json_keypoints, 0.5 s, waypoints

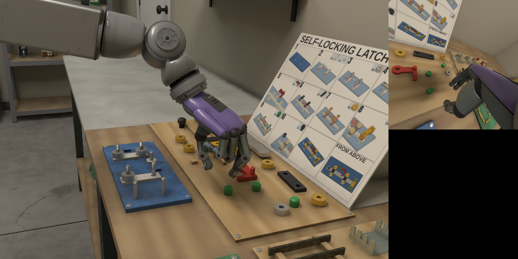R 517 550 76, -1 -1 -100, 94 33 -1, 34, tips 15 23 122, 23 72 123, 7 72 123, -9 31 78, -18 31 69. Base. Camera 907 59 376, -64 68 -35, 72 69 3
{"arm": {"points": [517.9, 550.6, 195.6, 492.0, 540.8, 75.8, 542.6, 558.6, 75.4], "thumb": [15.0, 23.1, 122.2], "index": [23.5, 71.7, 122.8], "middle": [6.5, 71.6, 123.2], "ring": [-8.6, 31.2, 77.8], "little": [-17.6, 31.1, 68.9]}, "base": [0.0, 0.0, 0.000]}

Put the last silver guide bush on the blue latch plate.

{"arm": {"points": [600.5, 586.5, 178.2, 578.5, 571.6, 58.2, 622.7, 601.3, 58.2], "thumb": [15.1, 22.7, 122.2], "index": [23.5, 71.1, 122.8], "ring": [-8.7, 31.2, 77.7], "little": [-17.6, 31.9, 69.9]}, "base": [0.1, 0.0, 0.000]}
